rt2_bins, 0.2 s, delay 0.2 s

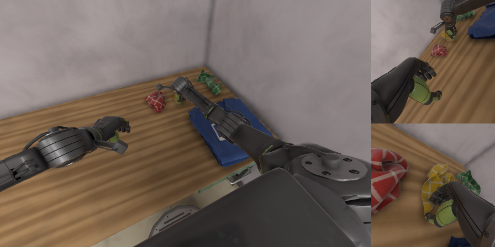R 667 -267 800, 1 -1 -100, 88 -48 1, 31, tips 15 24 124, 21 70 126, 4 70 126, -12 71 121, -28 73 109. L 434 52 952, 16 -8 -98, -85 49 -18, 40, tips 15 -20 124, 21 -74 125, 4 -74 125, -13 -75 122, -28 -77 109. Base. Head -25 52. Camera 92 -32 1384, 56 -26 -79, -42 -91 0

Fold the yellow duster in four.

0 128 128 125 128 128 128 172 128 128 128 128 128 128 128 128 128 128 128 128 128 128 128 128 128 128 128 128 128 149 128 128 128 128 128 128 128 128 128 128 128 128 128 128 128 128 128 128 128 128
